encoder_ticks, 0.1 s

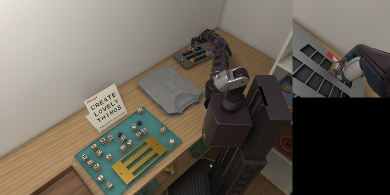R joints 84 110 -118 38 139 -38 -33, 79 -791 43, 0 -1 -100, 55 -84 0, 7, tips 13 25 104, 13 51 105, 6 38 54, -8 35 48, -19 35 44. Torso joints 585. Base. Camera 384 696 1246, 1 -65 -76, -100 -3 1
3000,3300,705,2477,3633,1616,1670,7,13,25,104,13,51,105,6,38,54,-8,35,48,-19,35,44,585,0,0,2048

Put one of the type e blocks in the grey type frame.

3004,3299,701,2475,3634,1616,1668,0,13,30,103,14,46,103,6,38,54,-8,34,49,-18,35,44,585,0,0,2048
